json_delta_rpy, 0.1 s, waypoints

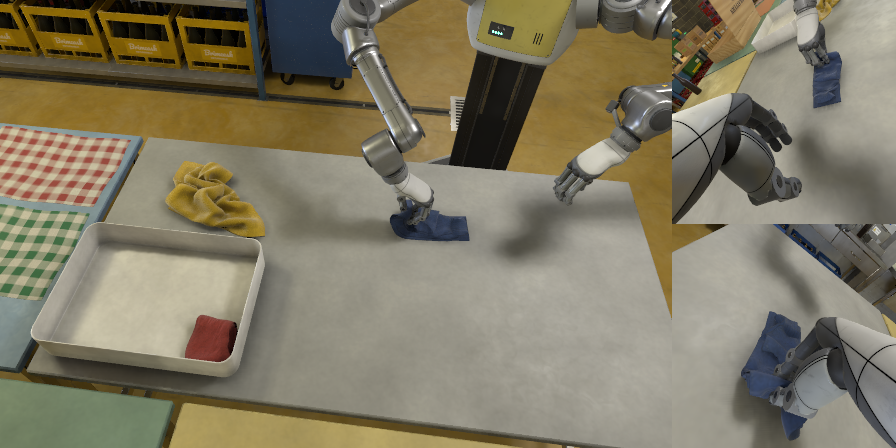R 686 -102 44, 1 -6 -100, -12 99 -7, 4, tips 16 34 135, 26 53 135, 8 56 136, -11 53 132. L 570 244 175, -1 0 -100, -76 65 1, 44, tips 14 -21 134, 25 -81 135, 7 -81 135, -11 -82 131. Base. Camera 1540 46 1065, -57 -24 -79, -40 92 1

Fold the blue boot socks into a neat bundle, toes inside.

{"right": {"position": {"x": -11.7, "y": 34.1, "z": 33.9}, "rotation": {"roll": -15.4, "pitch": -2.0, "yaw": 6.5}, "grip": 0.00, "thumb": {"thumb_x": 5.0, "thumb_y": 40.1, "thumb_z": -17.2}, "index": {"index_x": -6.7, "index_y": -20.5, "index_z": -9.8}, "middle": {"middle_x": -2.0, "middle_y": -14.0, "middle_z": -7.0}, "ring": {"ring_x": 0.1, "ring_y": -1.8, "ring_z": -0.8}}, "left": {"position": {"x": -0.6, "y": 0.1, "z": 0.7}, "rotation": {"roll": -0.2, "pitch": -0.6, "yaw": 0.1}, "grip": 0.43, "thumb": {"thumb_x": 0.0, "thumb_y": 0.8, "thumb_z": 0.0}, "index": {"index_x": -0.2, "index_y": -0.4, "index_z": -0.3}, "middle": {"middle_x": -0.4, "middle_y": -0.2, "middle_z": -0.4}}, "base": {"forward": 0.0, "left": 0.2, "turn_left": 0.0}}
